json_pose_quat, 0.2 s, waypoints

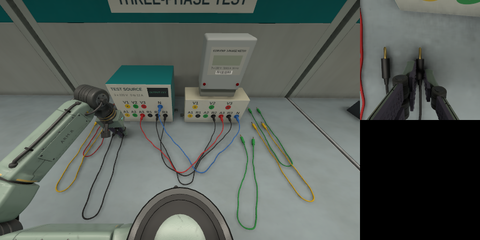R 601 279 23, 20 2 -98, 6 -100 -1, 11. Base. Head 0 46. Camera 237 0 485, 70 0 -72, 0 -100 0
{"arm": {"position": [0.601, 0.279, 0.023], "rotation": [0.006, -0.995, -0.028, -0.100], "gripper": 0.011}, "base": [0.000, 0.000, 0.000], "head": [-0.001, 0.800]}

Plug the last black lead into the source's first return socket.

{"arm": {"position": [0.595, 0.276, 0.048], "rotation": [0.006, -0.995, -0.028, -0.101], "gripper": 0.000}}
